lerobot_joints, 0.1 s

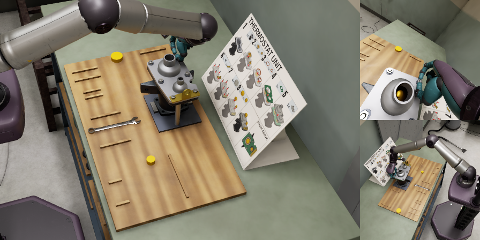R joints 10 65 23 56 19 65 -90, 652 118 981, -13 1 -99, 10 100 0, 1, tips 18 35 106, 21 58 107, 6 45 62, -10 42 56, -22 42 51. Torso joints 783. Base. Camera 175 -1045 2104, 26 61 -75, 94 -35 5
{"j1.pos": 10.2, "j2.pos": 65.0, "j3.pos": 22.6, "j4.pos": 55.8, "j5.pos": 19.0, "j6.pos": 64.8, "j7.pos": -90.4, "grip.pos": 2, "thumb_x.pos": 17.9, "thumb_y.pos": 35.2, "thumb_z.pos": 106.3, "index_x.pos": 21.1, "index_y.pos": 58.2, "index_z.pos": 107.5, "middle_x.pos": 6.3, "middle_y.pos": 45.2, "middle_z.pos": 62.3, "ring_x.pos": -10.5, "ring_y.pos": 42.0, "ring_z.pos": 56.4, "little_x.pos": -21.8, "little_y.pos": 41.5, "little_z.pos": 51.2, "t1.pos": 782.7, "forward.pos": 0.0, "left.pos": 0.0, "turn_left.pos": 0.0}

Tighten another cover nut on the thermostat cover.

{"j1.pos": 10.0, "j2.pos": 65.9, "j3.pos": 23.0, "j4.pos": 54.1, "j5.pos": 17.9, "j6.pos": 66.9, "j7.pos": -92.9, "grip.pos": 7, "thumb_x.pos": 17.4, "thumb_y.pos": 30.7, "thumb_z.pos": 107.3, "index_x.pos": 19.1, "index_y.pos": 62.8, "index_z.pos": 107.5, "middle_x.pos": 6.3, "middle_y.pos": 45.2, "middle_z.pos": 62.2, "ring_x.pos": -10.7, "ring_y.pos": 42.3, "ring_z.pos": 56.1, "little_x.pos": -21.3, "little_y.pos": 41.1, "little_z.pos": 51.4, "t1.pos": 782.6, "forward.pos": -0.1, "left.pos": 0.1, "turn_left.pos": 0.0}
